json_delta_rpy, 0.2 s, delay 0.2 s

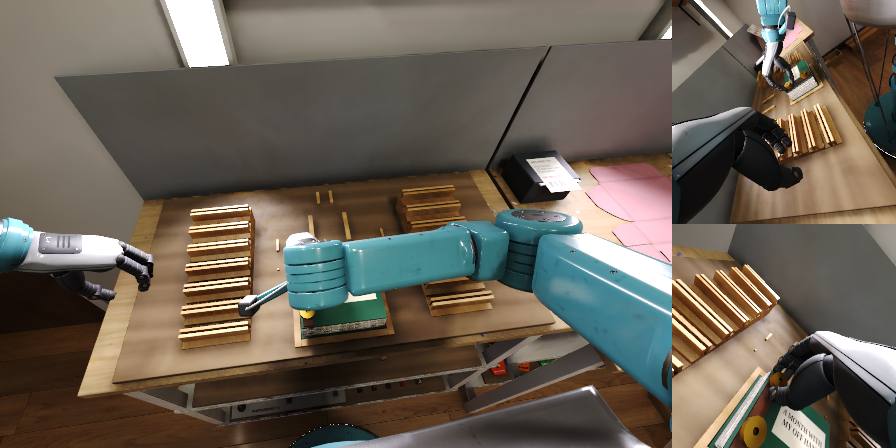R 403 -14 888, 0 0 -100, 100 -2 0, 20, tips 15 29 124, 25 64 126, 6 64 125. L 413 263 944, 0 0 -100, -26 96 0, 33, tips 15 -23 124, 24 -71 125, 7 -70 126. Base. Head -12 52. Camera 132 -16 1383, 60 -13 -79, -20 -98 0

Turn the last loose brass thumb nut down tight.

{"right": {"position": {"x": -0.5, "y": 0.1, "z": 0.4}, "rotation": {"roll": -0.1, "pitch": 0.0, "yaw": 21.6}, "grip": 0.28, "thumb": {"thumb_x": 0.0, "thumb_y": -0.9, "thumb_z": 0.0}, "index": {"index_x": 0.0, "index_y": 1.5, "index_z": 0.0}}}
